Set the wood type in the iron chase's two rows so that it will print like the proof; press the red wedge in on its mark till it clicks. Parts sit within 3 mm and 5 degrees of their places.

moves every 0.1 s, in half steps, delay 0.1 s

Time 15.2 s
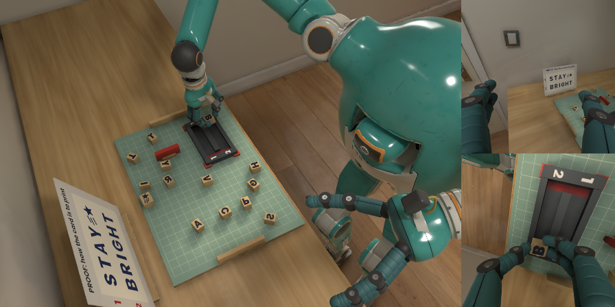C552 R476712452514598511428518432019t500480645i512515647m488519647e495623508 L528631314407535490490500599126t500575645i512426647m488426647e637651288

Rt500501500
Ri500501500
R501502502m500498499
R501508504i500501500
R498512508499498498500
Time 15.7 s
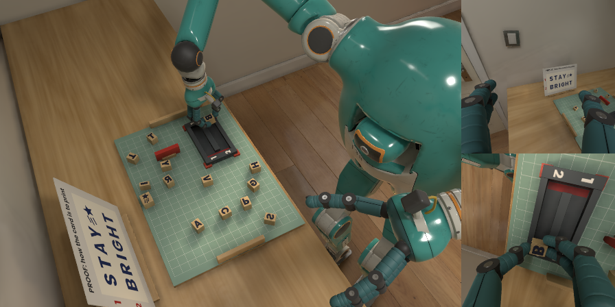C552 R477712453514598511428518432020t500480646i512516646m488519647e495622508 L528631314407535490490500599126t500575645i512426647m488426647e637651288

R497510507
R498506501
R499504498498500501500t500502499m500497499
R496502498498500504500t500503499i500499500
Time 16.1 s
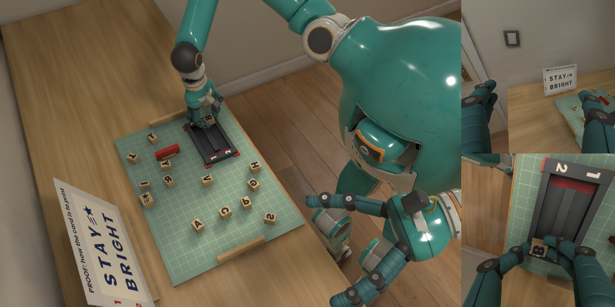C552 R476714453515598511429518432021t500480646i512516646m488519647e495623508 L528631314407535490490500599126t500575645i512426647m488426647e637651288

R498502501495500510500e512488507
R502504503492500517500t500504499m500496499
R503504505490500518500i500499500
R504506507493500514500t500503499
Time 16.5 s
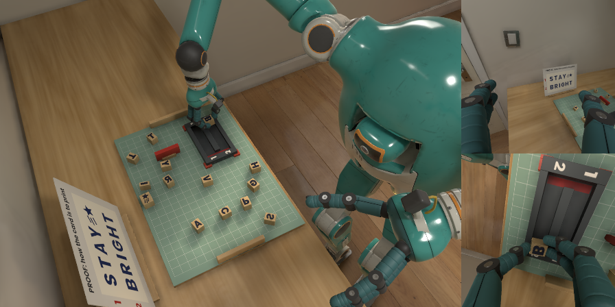C552 R476715454506600506428508431020t500481646i512516646m488519647e499618510 L528631314407535490490500599126t500575645i512426647m488426647e637651288

R502504503494500509500m500497499
R501504504496500505500t500502499i500501500
R499504503499500503500
R499504503t500501500
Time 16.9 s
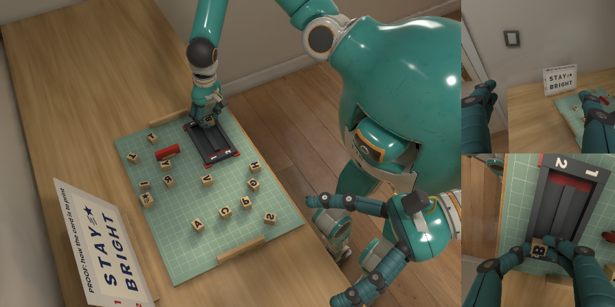C552 R476715455499600503428501431020t500481645i512515646m488519647e501615510 L528631314407535490490500599126t500575645i512426647m488426647e637651288

R500504500t500502500
Rt500504499i500499500m500496499
hold
hold
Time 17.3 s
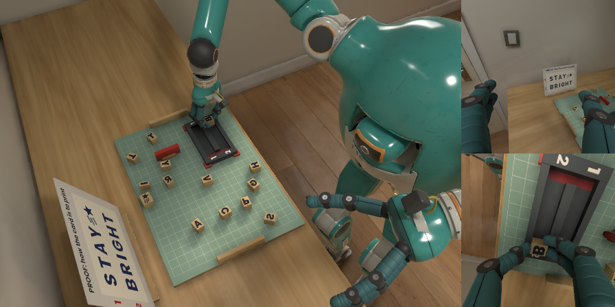C552 R476716455499600503428501431020t500481645i512516646m488519647e501615510 L528631314407535490490500599126t500575645i512426647m488426647e637651288

Rt500502500m500498500
Rt500499500i500501500m500499500
Rt500498500i500502500m500502500
R500498500t500497500i500504500m500503500
